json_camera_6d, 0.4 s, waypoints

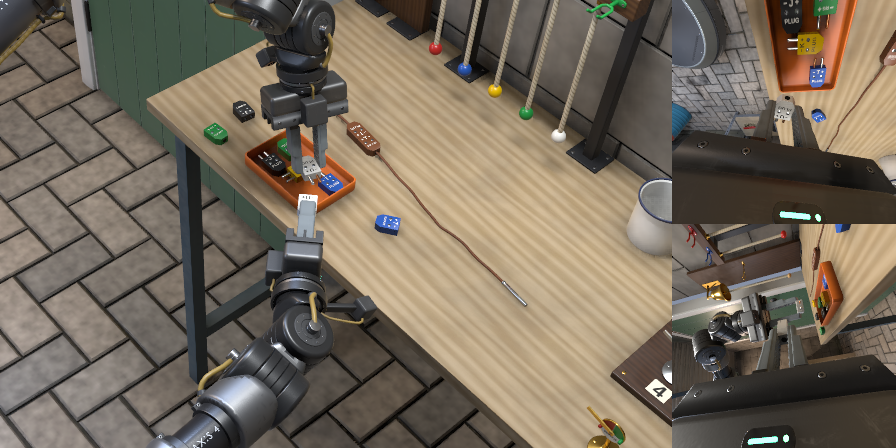R -38 -12 1405, 5 -75 66, -7 66 75, 12. L -39 -89 1502, 4 83 56, 91 -26 31, 24. Camera 1163, 7 -66 -75
{"right": {"position": [-0.038, -0.012, 1.405], "rotation": [0.996, 0.088, 0.020, -0.073, 0.660, 0.748], "gripper": 0.012}, "left": {"position": [-0.039, -0.089, 1.502], "rotation": [-0.405, -0.494, 0.769, 0.913, -0.259, 0.314], "gripper": 0.024}}

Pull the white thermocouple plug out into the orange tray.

{"right": {"position": [-0.038, -0.012, 1.405], "rotation": [0.996, 0.089, 0.020, -0.073, 0.659, 0.748], "gripper": 0.000}, "left": {"position": [-0.043, -0.084, 1.540], "rotation": [-0.645, -0.392, 0.657, 0.756, -0.453, 0.472], "gripper": 0.000}}
